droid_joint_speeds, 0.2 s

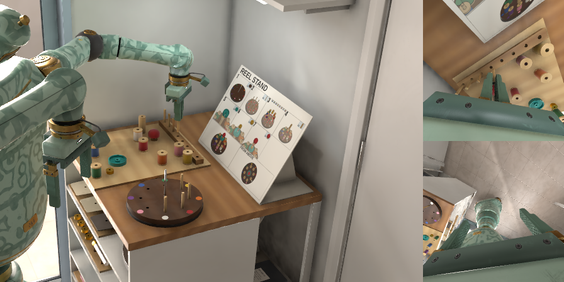R joints 130 42 -93 114 -101 122 -149, 375 -167 366, 0 0 -100, 0 -100 0, 110. L joints 107 103 -110 76 118 -95 2, 263 707 106, 1 1 -100, 0 -100 -1, 7. Torso joints 352. Base. Camera 980 -1145 1086, -27 84 -47, 94 33 5

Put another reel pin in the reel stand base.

[0.00, 0.00, 0.00, 0.00, 0.00, 0.00, 0.00, 0.00, 0.22, 0.19, 0.06, 0.73, -0.07, -0.37, 0.72, 1.00, 0.001, 0.000, 0.000, 0.00]
